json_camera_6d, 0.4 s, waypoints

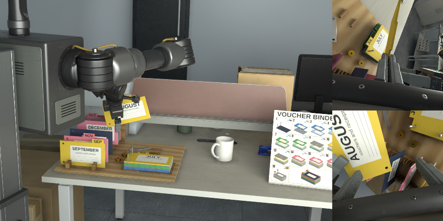R -212 30 1832, -10 58 81, 27 80 -54, 110. L -212 -33 1914, 69 70 -19, 12 -38 -92, 3. Base. Camera 1489, 3 -96 -27
{"right": {"position": [-0.212, 0.030, 1.832], "rotation": [0.957, -0.170, 0.234, 0.272, 0.800, -0.535], "gripper": 0.110}, "left": {"position": [-0.212, -0.033, 1.914], "rotation": [0.717, -0.606, 0.343, 0.123, -0.375, -0.919], "gripper": 0.003}, "base": [0.000, 0.000, 0.000]}

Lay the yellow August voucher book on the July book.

{"right": {"position": [-0.225, 0.015, 1.828], "rotation": [0.933, -0.231, 0.277, 0.334, 0.845, -0.419], "gripper": 0.110}, "left": {"position": [-0.201, -0.019, 1.891], "rotation": [0.670, -0.600, 0.438, 0.140, -0.477, -0.868], "gripper": 0.000}, "base": [0.000, 0.000, 0.000]}
